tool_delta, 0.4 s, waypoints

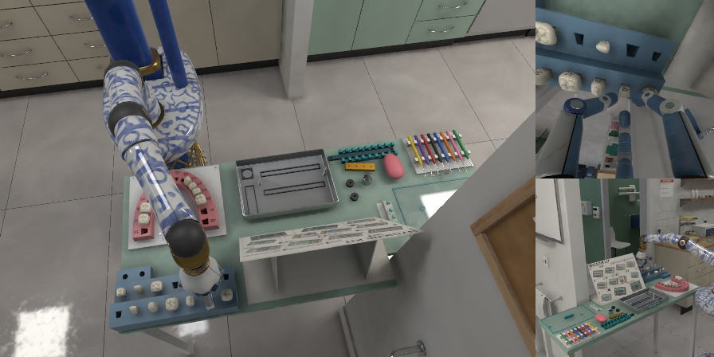R -148 911 195, 3 98 -20, 99 -6 -15, 24, tips 0 -20 146, 17 10 147, -18 10 146. Base. Camera 1030, 0 87 50, 100 0 0

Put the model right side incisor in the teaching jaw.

R505498525500500499499t500501500i500500500m500500500 B500500500
